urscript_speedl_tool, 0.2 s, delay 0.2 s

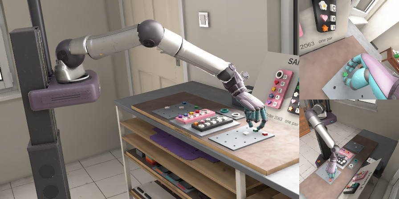R 352 589 1475, 0 100 0, 73 0 -68, 21, tips 15 28 124, 23 65 125, 7 65 126, -10 40 66, -21 39 59. Base. Camera 639, -3 29 96, 99 10 0

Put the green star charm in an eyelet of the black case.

speedl(in_tool([-0.004, 0.003, 0.035, 0.00, 0.00, 0.00]), a=5)
rq_move(198)
set_thumb([0.000, 0.000, 0.000])
set_index([0.000, 0.000, 0.000])
set_middle([0.000, 0.000, 0.000])
set_ring([0.000, 0.000, 0.000])
set_little([0.000, 0.000, 0.000])
set_base([0.000, 0.000, 0.00])
